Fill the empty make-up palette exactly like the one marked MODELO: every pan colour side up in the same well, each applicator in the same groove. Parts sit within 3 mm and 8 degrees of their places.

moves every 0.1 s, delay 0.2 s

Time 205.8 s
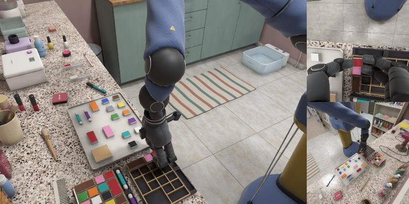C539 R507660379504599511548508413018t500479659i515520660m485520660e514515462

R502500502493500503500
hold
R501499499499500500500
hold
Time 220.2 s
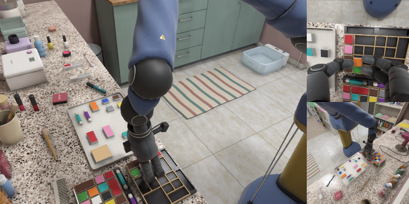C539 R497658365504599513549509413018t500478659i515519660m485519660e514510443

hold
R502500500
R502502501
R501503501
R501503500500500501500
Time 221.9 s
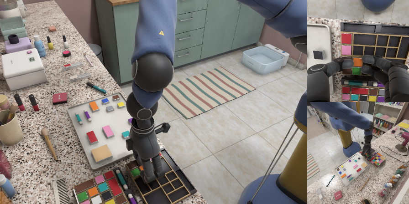C539 R497661365501600502548501412018t500478659i515519660m485519660e513514454

R501500500t500499500i500499500m500499500
R501499500t500498500i500502500m500502500
R501496501t500497500i500503500m500503500
R501491502t500497500i500504500m500504500
R500485505
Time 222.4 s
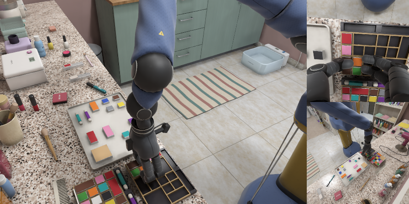C539 R497661365501600502548501412021t500477659i515521660m485521660e513514454

R496482513
R491482522e504503529
R486486532499500500500e505506537
R483490539e507507539
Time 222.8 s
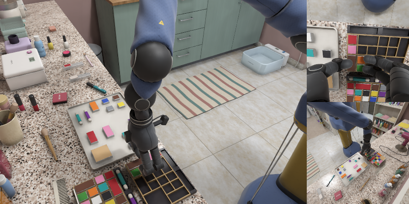C539 R495655371501600502548501412026t500475659i515523660m485523660e515513462

R482495541e507509537
R483498540e506512535
R484500538
R485503535
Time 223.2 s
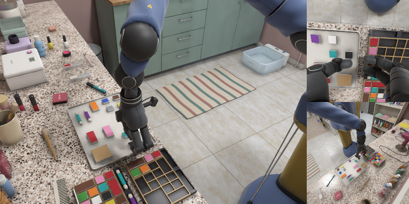C539 R487653387501600500548500413026t500475659i515523660m485523660e519517480

R488506530
R491507523500501501500
R495507514
R498505508
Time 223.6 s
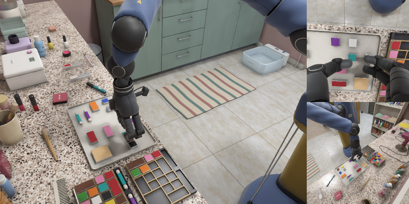C539 R481655400501600500548499412026t500475659i515523660m485523660e521521491

R500502503
hold
R501499500
hold
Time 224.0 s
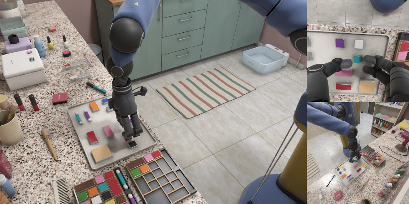C539 R480657402501600500548500412026t500475659i515523660m485523660e521523492

hold
hold
R501505499
R500512499
R501511500
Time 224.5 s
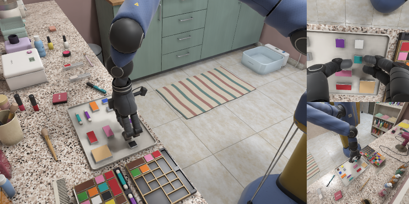C539 R480658403500600500548500412026t500475659i515523660m485523660e520523492

R502506501t500506500i500495500m500495500
R501501500t500507500
Ri500495500m500495500
Rt500499500i500498500m500499500
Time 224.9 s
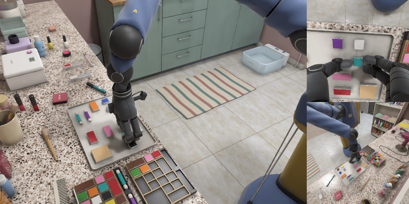C539 R480662403500600500548500412021t500478659i515521660m485521660e519525491

R501499499t500501498i500497498m500498498
Rt500503497i500496498m500496498
Rt500506496i500495497m500495497
R501497500t500506497m500496498
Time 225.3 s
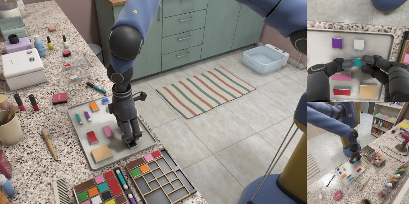C539 R479662402500600500548500412019t500478659i515519660m485519660e519525491

R502491499t500507497m500495498
R504485496501499500500
R509480489502499500500
R515479481503500499500
R521483472504500499500
